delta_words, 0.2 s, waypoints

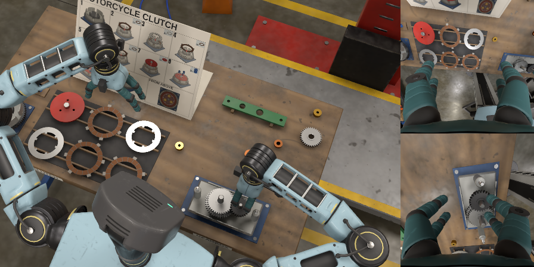R 150 1362 489, -1 100 0, -49 -1 -87, 66, tips 18 -42 131, 19 41 131, -19 41 131, -19 -41 131. L -204 1158 681, 0 100 0, 96 0 -29, 112, tips 19 66 131, 19 -66 131, -19 -66 131, -19 66 131. Base. Camera 1466, 1 90 44, 100 -1 0

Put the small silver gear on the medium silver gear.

R right 103 up 8 away 108 cw 33 open 1t500500500i500501500m500501500r500500500 L right 0 tipaway 0 B500500500
